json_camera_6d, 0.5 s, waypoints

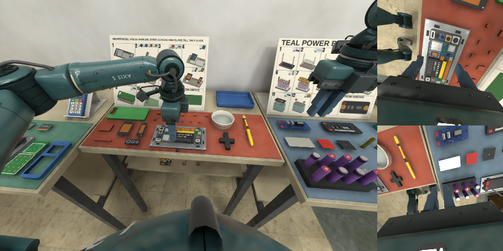R 339 -38 369, 0 74 67, 100 6 -6, 15. L -46 7 482, 0 73 68, 9 -68 73, 79. Base. Camera 385, 0 -73 -68
{"right": {"position": [0.339, -0.038, 0.369], "rotation": [0.081, -0.673, 0.736, 0.997, 0.058, -0.056], "gripper": 0.015}, "left": {"position": [-0.046, 0.007, 0.482], "rotation": [-0.996, -0.058, 0.063, 0.086, -0.680, 0.728], "gripper": 0.079}, "base": [0.000, 0.000, 0.000]}

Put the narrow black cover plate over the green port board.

{"right": {"position": [0.339, -0.038, 0.369], "rotation": [0.080, -0.673, 0.736, 0.997, 0.057, -0.057], "gripper": 0.015}, "left": {"position": [-0.168, -0.016, 0.508], "rotation": [-0.996, -0.058, 0.063, 0.086, -0.679, 0.729], "gripper": 0.085}, "base": [0.000, 0.000, 0.000]}
